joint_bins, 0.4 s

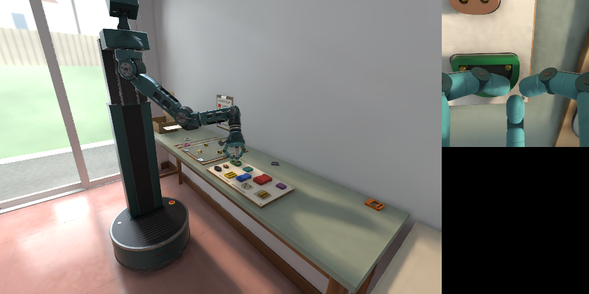R joints -45 42 60 -34 -91 -109, 494 342 20, -6 5 -100, -86 50 7, 12, tips 0 -15 136, 12 7 135, -12 7 135. Torso joints 607. Base. Camera 1218 -286 463, -75 56 -36, 59 80 0

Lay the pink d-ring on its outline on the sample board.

128 131 144 127 112 117 25 128 128 128 130 129 129 127 129 129 128 128 128 128
